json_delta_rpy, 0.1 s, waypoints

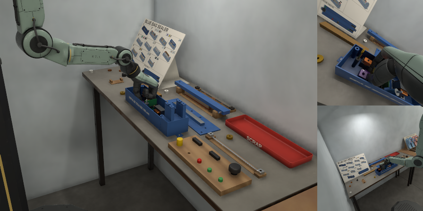R 511 21 23, -4 8 -100, 99 -14 -5, 0, tips 19 42 148, 22 69 149, 8 53 82, -14 50 73. Base. Camera -225 -1154 671, 51 74 -43, 83 -56 2

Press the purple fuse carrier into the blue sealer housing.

{"arm": {"position": {"x": -0.1, "y": 0.0, "z": 1.8}, "rotation": {"roll": -0.1, "pitch": -0.3, "yaw": -0.5}, "thumb": {"thumb_x": 0.9, "thumb_y": 2.7, "thumb_z": -0.5}, "index": {"index_x": 0.0, "index_y": -2.8, "index_z": -0.7}, "middle": {"middle_x": 0.0, "middle_y": 0.0, "middle_z": -0.2}, "ring": {"ring_x": 0.0, "ring_y": 0.0, "ring_z": -0.1}}, "base": {"forward": -0.6, "left": 0.0, "turn_left": 0.0}}
